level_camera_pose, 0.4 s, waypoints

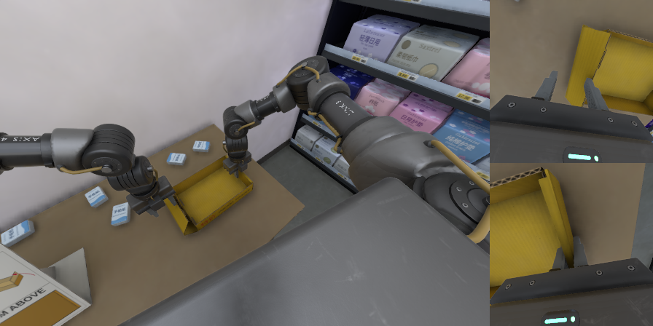R -29 643 419, 0 100 0, 77 0 64, 9. L -267 546 223, -1 100 0, 77 0 63, 52. Base. Camera 663, 0 80 60, 100 0 0
R493661355500600500577500564009 L433636306499600500577500563052 B500500500

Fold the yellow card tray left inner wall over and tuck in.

R493662355500600500577500564009 L434637307502600502577497564068
